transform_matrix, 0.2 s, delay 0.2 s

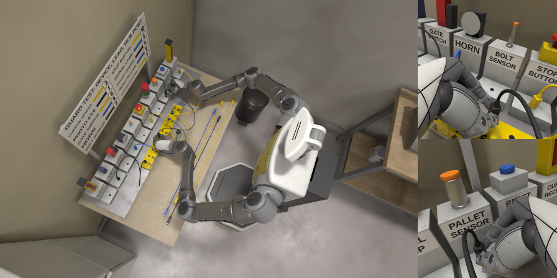R 781 -273 87, 47 53 -71, 77 -64 2, 2, tips 16 36 134, 18 60 136, 7 48 68, -11 47 60. L 692 16 88, 47 -52 -71, -76 -65 -3, 2, tips 16 -36 133, 18 -61 135, 7 -49 68, -11 -47 60. Base. Camera 341 439 1580, 4 -34 -94, -91 -40 10
right matrix: 0.443 0.766 0.466 0.781 0.550 -0.643 0.533 -0.273 0.708 0.020 -0.706 0.087; gripper: 0.002; thumb: 0.016 0.036 0.134; index: 0.018 0.060 0.136; middle: 0.007 0.048 0.068; ring: -0.011 0.047 0.060
left matrix: 0.447 -0.761 0.471 0.692 -0.553 -0.648 -0.524 0.016 0.704 -0.026 -0.710 0.088; gripper: 0.002; thumb: 0.016 -0.036 0.133; index: 0.018 -0.061 0.135; middle: 0.007 -0.049 0.068; ring: -0.011 -0.047 0.060
base: 0.000 0.000 0.000

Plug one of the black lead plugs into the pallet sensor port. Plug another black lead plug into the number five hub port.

right matrix: 0.443 0.766 0.465 0.782 0.550 -0.642 0.534 -0.271 0.708 0.019 -0.706 0.087; gripper: 0.000; thumb: 0.020 0.071 0.118; index: 0.024 0.026 0.118; middle: 0.007 0.048 0.067
left matrix: 0.447 -0.761 0.470 0.692 -0.553 -0.648 -0.523 0.016 0.703 -0.026 -0.711 0.087; gripper: 0.000; thumb: 0.021 -0.067 0.120; index: 0.023 -0.029 0.119
